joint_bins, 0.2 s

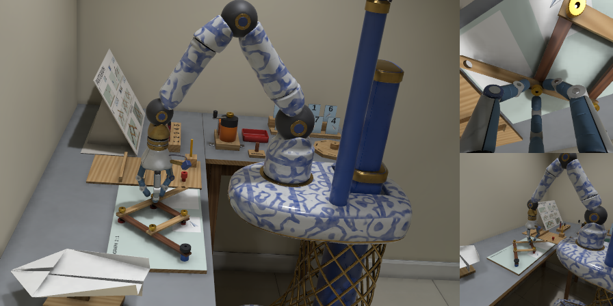R joints -3 28 5 122 -5 30 -25, 443 44 57, 0 0 -100, 81 59 0, 27, tips 0 -21 147, 18 11 147, -19 11 147. Torso joints 531. Base. Camera 420 1538 862, -11 -91 -40, -99 7 10

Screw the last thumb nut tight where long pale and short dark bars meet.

150 129 152 129 108 128 56 48 128 128 128 128 128 128 128 128 128 128 128 128 128
